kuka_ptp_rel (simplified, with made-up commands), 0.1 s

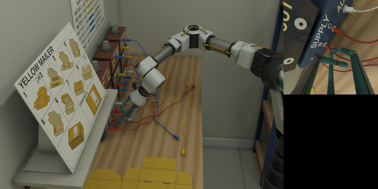R joints 105 64 -104 100 -123 66 69, 690 -385 57, 57 -24 -79, -73 30 -62, 33, tips 0 53 154, 7 5 199, -6 5 199. Torso joints 259. Base. Camera 891 945 1038, -20 -82 -53, -97 25 -3

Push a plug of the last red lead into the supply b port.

PTP_REL {A1 0.00, A2 -0.07, A3 0.07, A4 -0.15, A5 0.09, A6 0.02, A7 -0.12}
GRIP(36.3)
